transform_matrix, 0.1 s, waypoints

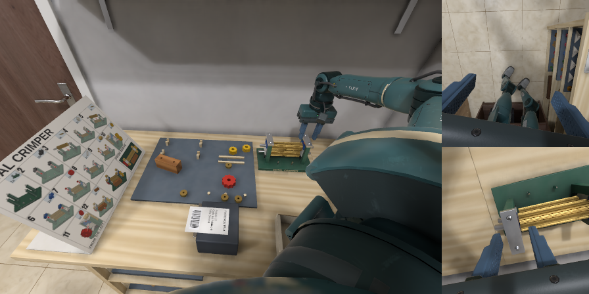R 311 -691 131, 2 0 -100, 71 71 1, 39. L 360 329 299, 0 0 -100, 49 -87 0, 110. Base. Head -42 41. Camera 92 -57 586, 56 -50 -66, -67 -74 0
right matrix: -0.705 0.709 0.018 0.311 0.709 0.705 0.000 -0.691 -0.013 0.013 -1.000 0.131; gripper: 0.039
left matrix: 0.873 0.488 0.003 0.360 0.488 -0.873 0.000 0.329 0.003 0.001 -1.000 0.299; gripper: 0.110
base: 0.000 0.000 0.000
head: -0.733 0.715

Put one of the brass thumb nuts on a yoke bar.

right matrix: -0.704 0.710 0.018 0.390 0.710 0.704 -0.002 -0.570 -0.014 0.012 -1.000 0.148; gripper: 0.042
left matrix: 0.879 0.477 0.001 0.360 0.477 -0.879 -0.001 0.329 0.000 0.001 -1.000 0.299
head: -0.730 0.714
